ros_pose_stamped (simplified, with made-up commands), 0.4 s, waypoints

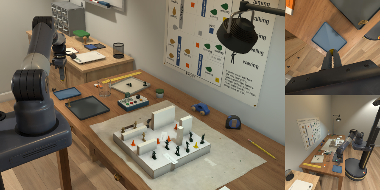R 403 551 119, 0 -1 -100, -57 -82 1, 9. Base. Camera -243 -1059 861, 54 71 -45, 80 -60 2
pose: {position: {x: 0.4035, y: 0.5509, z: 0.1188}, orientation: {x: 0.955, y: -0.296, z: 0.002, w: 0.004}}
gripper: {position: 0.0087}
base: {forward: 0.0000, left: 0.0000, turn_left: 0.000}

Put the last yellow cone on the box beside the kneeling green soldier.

pose: {position: {x: 0.4018, y: 0.3924, z: 0.1326}, orientation: {x: 0.924, y: -0.383, z: 0.002, w: 0.003}}
gripper: {position: 0.0070}
base: {forward: -0.0001, left: 0.0000, turn_left: 0.000}
